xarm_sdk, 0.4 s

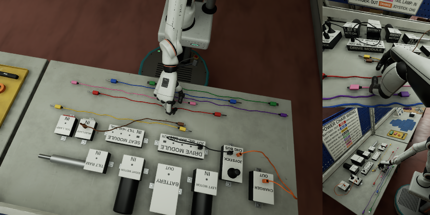R 583 71 877, 14 40 -91, 94 -33 0, 12, tips 25 43 155, 25 91 157, 9 62 105, -14 57 94, -31 56 84. Base. Camera 968 47 1790, -37 -6 -93, -18 98 1
arm.set_servo_cartesian([582.7, 70.6, 876.8, -179.8, -25.0, 70.5])
arm.set_gripper_position(78)
arm.move_thumb(24.6, 42.5, 154.8)
arm.move_index(24.7, 90.8, 156.7)
arm.move_middle(8.6, 61.8, 105.2)
arm.move_ring(-14.0, 56.8, 93.8)
arm.move_little(-30.6, 55.5, 84.4)
base.move(0.0, 0.0, 0.0)

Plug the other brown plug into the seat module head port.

arm.set_servo_cartesian([612.2, 75.1, 877.6, -180.1, -25.2, 70.5])
arm.set_gripper_position(77)
arm.move_thumb(24.5, 41.9, 154.8)
arm.move_index(24.7, 90.4, 156.6)
arm.move_middle(8.3, 61.4, 104.9)
arm.move_ring(-14.1, 56.8, 93.2)
arm.move_little(-30.4, 55.6, 84.3)
base.move(0.0, 0.2, 0.0)
